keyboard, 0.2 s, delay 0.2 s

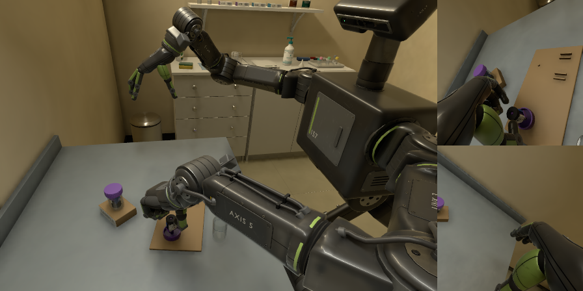R -179 274 711, 0 100 0, -98 0 -18, 96, tips 15 -12 123, 21 106 124, 4 106 125, -13 107 122, -28 104 102. L -92 454 398, -3 100 1, 75 3 -66, 19, tips 17 -23 107, 17 -70 108, 6 -44 74, -10 -40 66, -21 -39 59. Base. Camera 1272, 2 53 85, 100 -5 0

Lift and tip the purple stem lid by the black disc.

L> d1 f2 x1
